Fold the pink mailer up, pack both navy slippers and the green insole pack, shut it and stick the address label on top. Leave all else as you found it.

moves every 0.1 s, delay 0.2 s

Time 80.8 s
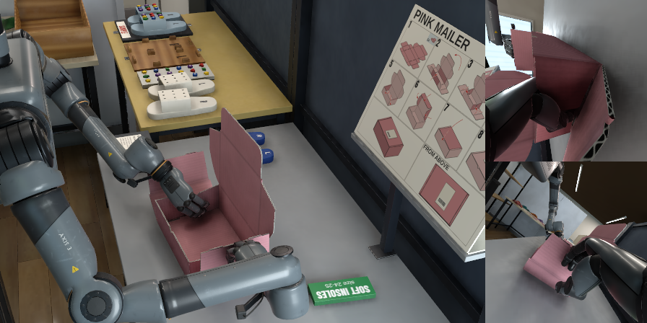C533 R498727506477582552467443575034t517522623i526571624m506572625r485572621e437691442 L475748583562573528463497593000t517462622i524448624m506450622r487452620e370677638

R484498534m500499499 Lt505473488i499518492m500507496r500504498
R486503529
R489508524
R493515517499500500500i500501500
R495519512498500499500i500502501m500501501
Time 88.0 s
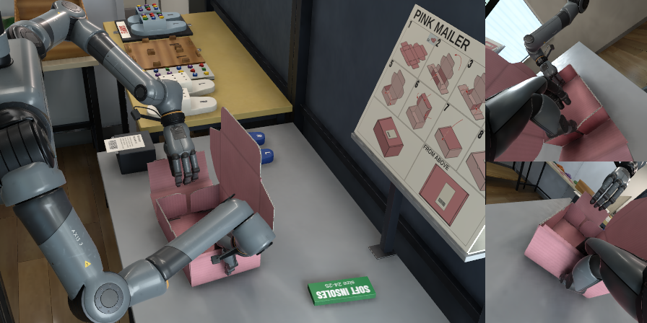C533 R493747524498600506460493591003t517539622i525559624m506559623r486560620e437693447 L462719581504600492459509591034t517479624i526429625m506428624r485428621e381643652

hold
hold
L492490523493500497500
L484481547487501495500
L480477558485501493500
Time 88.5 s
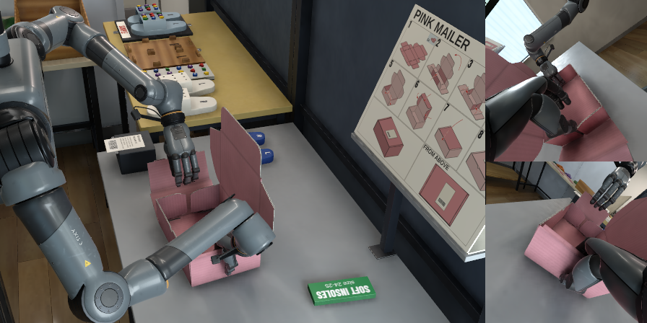C533 R493747524497600506460493591003t517539622i525559624m506559623r486560620e437693447 L461718584505599489460512591034t517479624i526429625m506428624r485428621e378641652

L480477557484500493500
L481487556483500492500
L482501551482501492500e480515497
Rt503522491i499486495m500487494 L484519540484501493500e487540495
L487535528487500494500e492554492
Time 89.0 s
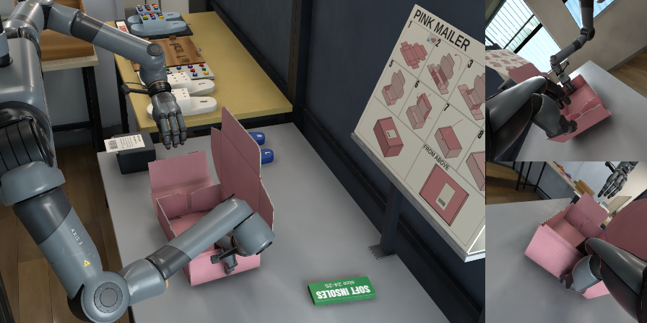C533 R493747524497600506460493591003t517539622i525559624m506559622r486560620e437693447 L452710615519589458465546581034t517479624i526429625m506428624r485428621e361635652

L494543510491500496500e496559487
L502542493495500498500e499557483
L509527479498500500500e503538487
L514511471e505517494
L516500467e506506498
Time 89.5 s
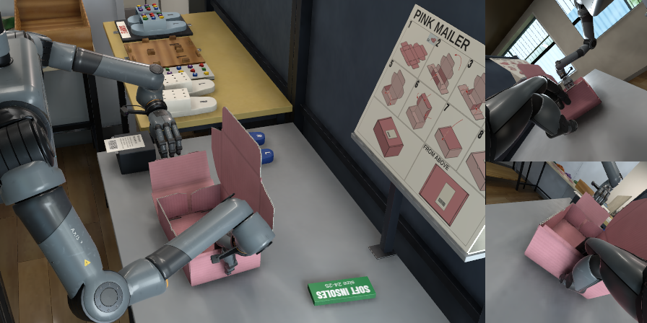C533 R493747524497600506460493591003t517539622i525559624m506559623r486560620e437693447 L451728616523582447468558575034t517479624i526429625m506428624r485428621e360663645

L516495466e505503499
L515493466e506502500
L515491466e507503500
L516493466m500500501e509504500
R500499500 L516497466e511507498
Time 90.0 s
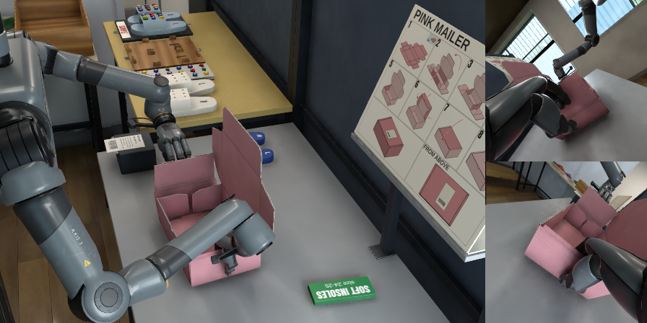C533 R493747524497600506460493591003t517539622i525558624m506558623r486559620e437693447 L459726598522582447467557575034t517479624i526429625m506428624r485428621e363665645

L514502471e512508497
L510507477i500499500
Rm500487492r500498499 L507513484501500500500
L505517489502500500500
L504518492507500503500
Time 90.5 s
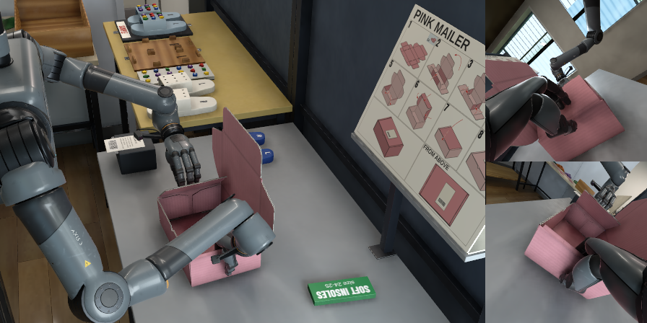C533 R493747524498600506460493591003t517538622i525558624m506558623r486559620e437693447 L465728583522582448467557575034t517479624i526429625m506429625r485428621e369670643

L504517494513500506500m500498500
L505516496516500507500
L505517498517500508500
L504517499517500508500m500501500e524485506
L504517499517500508500i500501500e524487504
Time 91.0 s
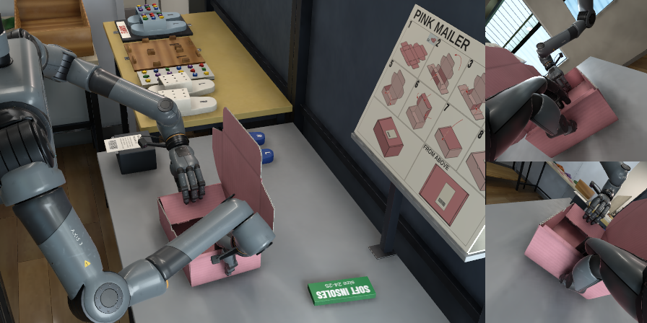C533 R493747524497600506460493591003t517538622i525558624m506558623r486559620e437693447 L468738581512595470463533587035t517479624i526427625m506427624r485428621e377667644

L505516500517500507500e523492501
L505514499515500506500e521497498
L503511499513500505500i500502500m500502501
L501509499510500504500
L500505500506499503500m500502500
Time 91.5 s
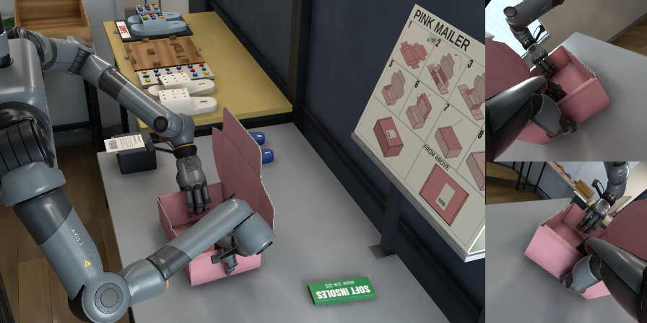C533 R493747524497600506460493591003t517538622i525558624m506558623r486559620e437693447 L469745581502600495461506592035t517479624i526427625m506427625r485428621e389663644

hold
hold
L499500502t500497500i500501500m500502500r500502500
L499500503t500494500m500501500r500505500
L498500504498500499500
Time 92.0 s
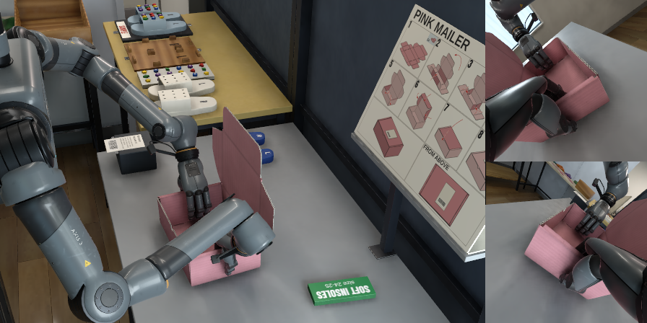C533 R493747524497600506460493591003t517538622i525558624m506558623r486559620e437693447 L469746581500600500460500592033t517478624i526428625m506428625r485429621e390663644

L498499504497500498500t500495500r500499500
L498499505495500497500t500495500r500499500
L498499504494500497500
L498500504494500497500t499495500
L498500504494500497500t499495500m500502499
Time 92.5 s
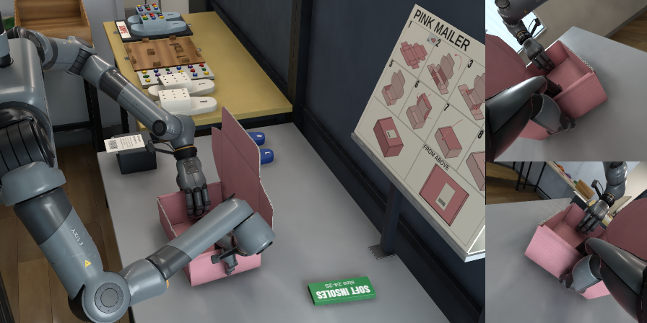C533 R493747525497600506460493591003t517539622i525559624m506558623r486559620e437693447 L468746583504600492461509591026t517470624i526428625m506427625r485427622e387663645

L498500504493500497500t500494498i500506499m500504498r500503499
L499500504494500498500t502483494i499514497m500509497r500505499
L499499503496500498500t504473488i498521494m500513496r501507498
L499500502499500500500t504471487i498522494m500513496
L501500501506499503500m500513496r501507498
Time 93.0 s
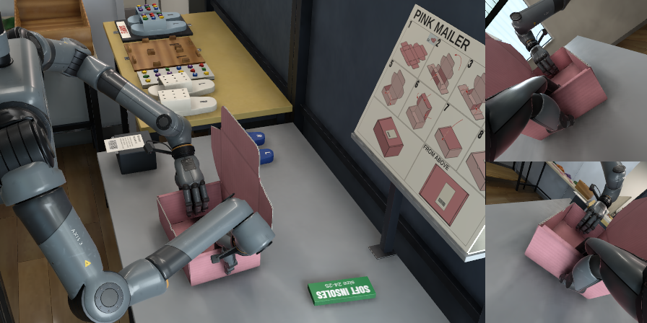C533 R493747525497600507460493591003t517539622i525559624m506559623r486559620e437693447 L468746584507598483462519590021t517466623i526428625m506428625r485427622e384664645

L502499499511499505500e513489503
L501499499508500503500t504473488r500504499
L500500500504500501500t505472487m500508498
L499500501
hold
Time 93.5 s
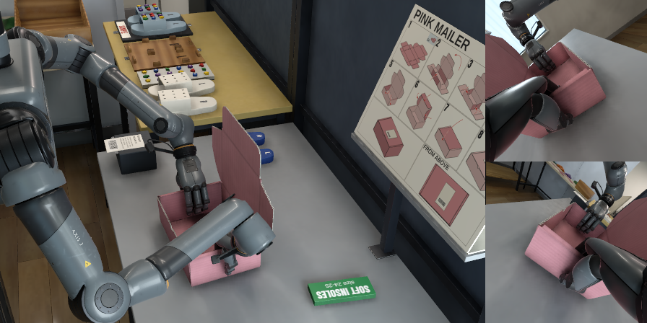C533 R493747524497600506460493591003t517539622i525559624m506558623r486559620e437693447 L468746584503600493460507592013t516463622i525435624m506433623r486432620e388662645

L500500501500500500500
Ri499487495m500486492r499499500 L500500500t505472487i499516495m500508498r500503500
hold
hold
L500502499505500502500t505472487i499516495m500507498r500503500
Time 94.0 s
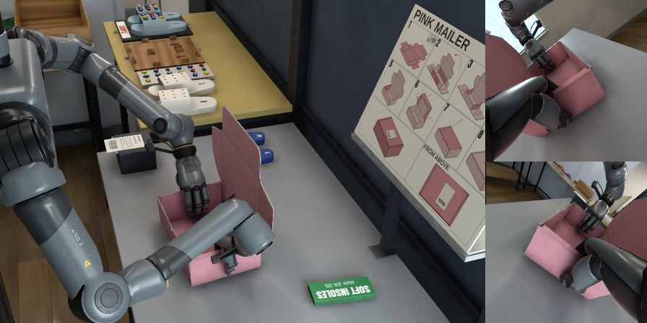C533 R493747524498600506460493591003t517539622i525559624m506558623r486559620e437693447 L468746584503600493460507592009t517462622i525436624m506435623r486434620e388662645

L501504498509500504500r500503499
L501502498502500501500
L500500499492500497500t505474487i499514495m500506499r500502500
Rm500487492r500498499 L498499501488500494500
L498499502487500493500m500507497
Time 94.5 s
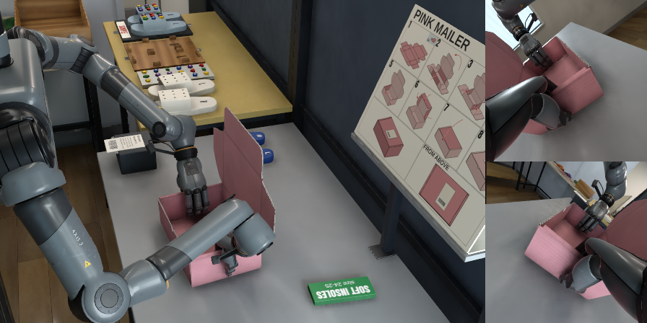C533 R493747524498600506460493591003t517538622i525558624m506558622r486559620e437693447 L468747584503600492460508591004t517458622i525439624m506438624r486436620e388662645

L499499501491500496500t505475487r500503499
L501499500497500499500
L502500498505500502500
L501500497511500505500
L501499497509500504500e514491501
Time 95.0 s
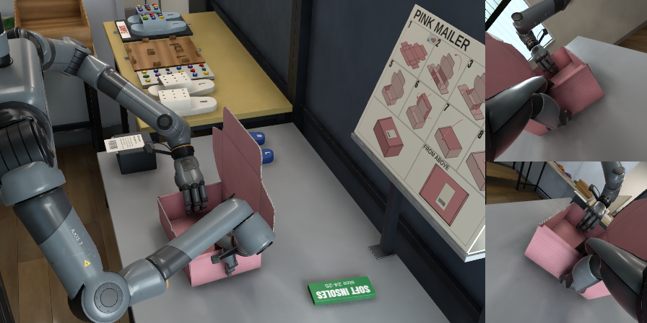C533 R493747524498600506460493591003t517538622i525558624m506558622r486559619e437693447 L468747584506599486461516591003t517458621i525438624m506437624r486436620e386663645

hold
hold
hold
R497500501503501493500t502520492i500490496m500489493r500499500 L499498499504499493500t505479490i499513495
R495500500505502485500t502515495i500493497m500492496r500500501 L498497498509499487500t504485494i499509497m500506498
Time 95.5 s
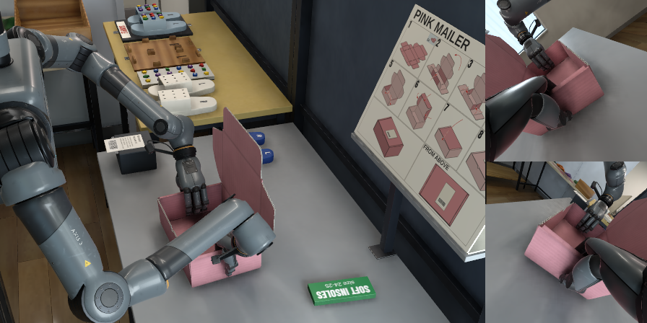C533 R493747524498600506460494591003t517538623i524558624m506558622r486559619e437693447 L468747584503600493461507592003t517458622i525438624m506437623r486436620e389661645

R493500498507501482500t502511496i500495498m500494497r500501501 L496497497510499483500t503489496i500507498m500505498r500502500
R494500498508501482500t502509497i500496499m500496498 L497498497509499481500t503492497i500505499m500504498r500501500
R496502498508501482500t501507498i500497499m500497499r500499500 L497499496508499481500t502493498i500503500m500503499
R497502499508501481500t501506498 L498500497508499482500t502494498m500502499
R497503499508501482500i500498499m500498499 L498502497507499482500t501495498i500501499
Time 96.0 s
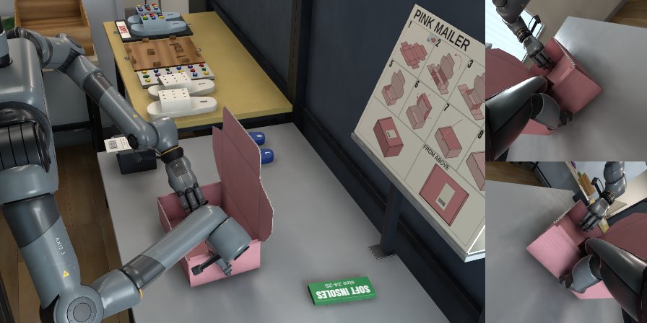C533 R492747524527595517461495592005t517537623i525558624m506558623r486560620e423695439 L468746584531595509461505592005t518460622i525439624m506438623r486436621e377664645

R497505499507500485500t500505498 L498504497507499484500t501495498i500501499
R498508499505500490500i500499500m500499500 L498507498505499489500
R499512499502500495500 L500510499t500495499
R499516499 L500513499501500498500i500500501
R500519499t501507498m500500501 L500516500t500495499i500501500m500501500
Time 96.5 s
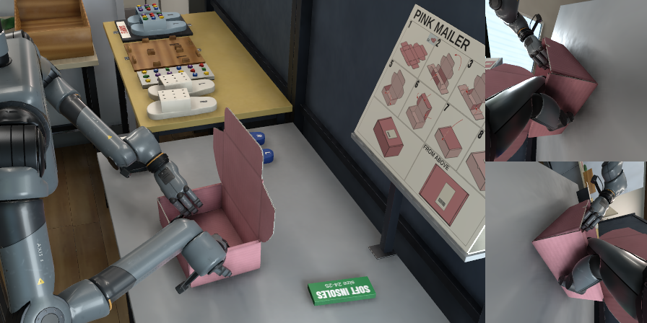C533 R492748524548584525461495592007t516535623i524558624m506558623r486559620e413696437 L468747584551584517460506592007t518462623i525439623m506438623r486437620e363676639

R500519498 L500516501t500493498m500499501
R500517498
hold
Lr500499500
L500514502
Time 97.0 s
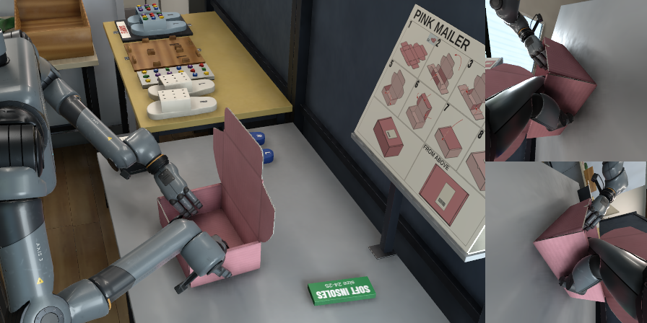C533 R491749524547585523462496592007t515534623i524557624m506558624r486559620e413696437 L467748583550585516460506591007t516463623i525440623m506438624r486437620e364676639

hold
hold
hold
hold
R501517499t502507499 L501515502t502493498
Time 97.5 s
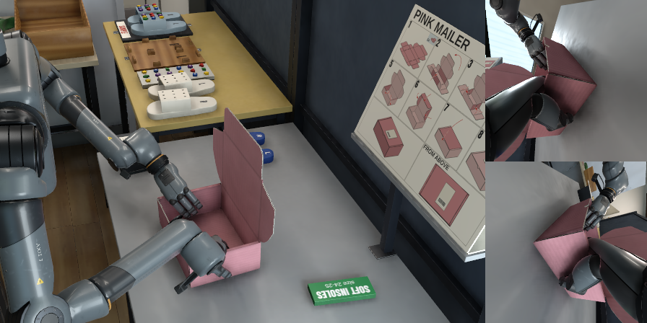C533 R491749524547585523462496592007t515534623i524557624m506558624r486559620e413696437 L467748583550585516460506591007t516463623i525440623m506438624r486436620e364676639

Rt502502499i500503500m500504500r500504501 L501516502t501499499i500497500m500497500r500497501
Rt502492501i501511501m500511501r499510501 L501515502t501510500i501490501m500491501r499492501
R501514499t502485500i502517501m500514500r499515500 L501513502t501517500i501485501m500488500r499489501
R501505499t501485500i501515500m500513500r499512500 L500505503t501518500i501488501m500490500r499491500
R501495498501499499500i501511500m500508500r499508500 L500495503502500499500t500511500m500494500
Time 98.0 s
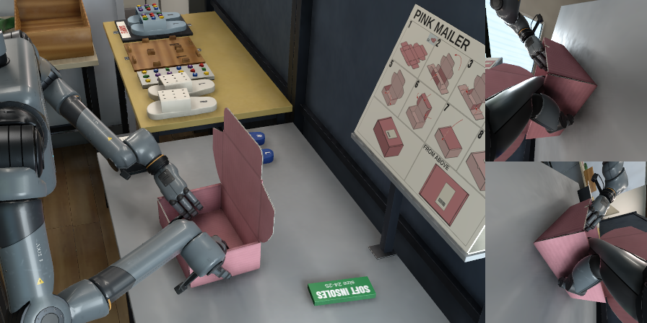C533 R491749524547585524462495592023t517527624i525566624m506568625r486568621e414696437 L467748582550585516460506592024t517471623i526431624m506430624r485429621e365676639

R499480498498499506500t500496500 L500480501497501506500
R496466497495499515500i500501500 L500466500492502514500
R495461497493500520500 L499462500490503519500e537443528
R496464496493500522500 L498464501490503521500
R498469495494499522500 L497469502488503520500
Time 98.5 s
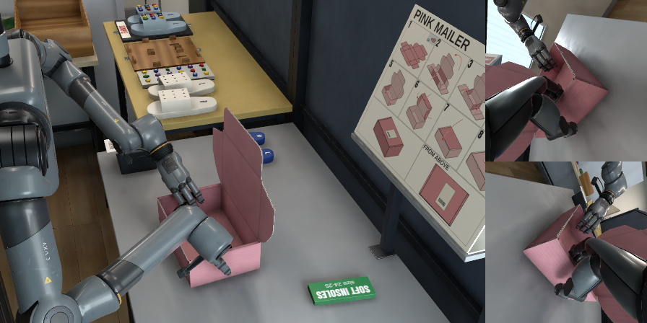C533 R489737523529594518462494592042t517518623i526577624m506576624r485576621e421693435 L466737583534594508461506592042t517482623i526425625m506424624r485424621e374660648

R499473495496499522500 L496473503486502518500e514473506
R499481488500499519500e515496505 L490481507486502513500e497489502
R497492477504499514500 L479492513487502506500
R496500476505499508500 L479500514490501502500
R498501486 L488501507
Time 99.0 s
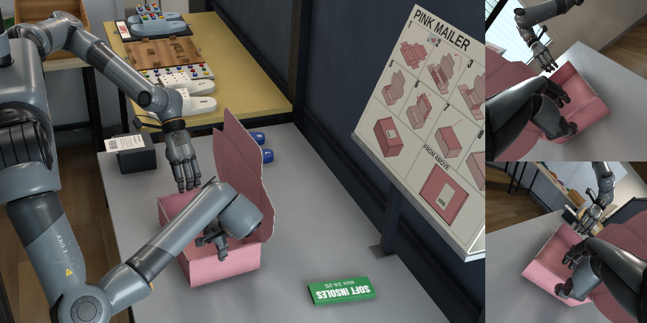C533 R486726515494598518464481591042t517518623i526576624m506576624r485576621e430690436 L460725586508598483463518591042t517483623i526425625m506424624r485424621e377646651

R500501496
hold
hold
hold
L498500500
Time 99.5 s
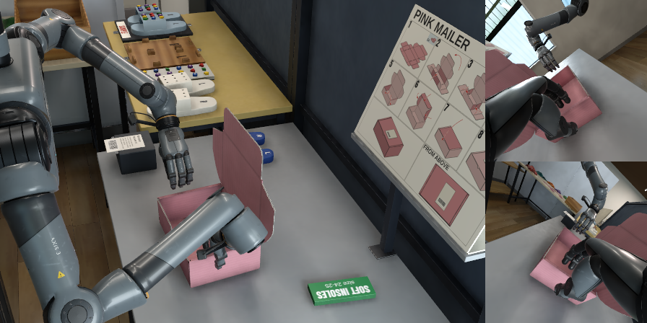C533 R486726514492598519463480591042t517518623i526576624m506576624r485576621e429690434 L458725587507598481463520591042t517483623i526425625m506424624r485424621e375646652

R498500500 L498499500
hold
hold
R500500500
hold
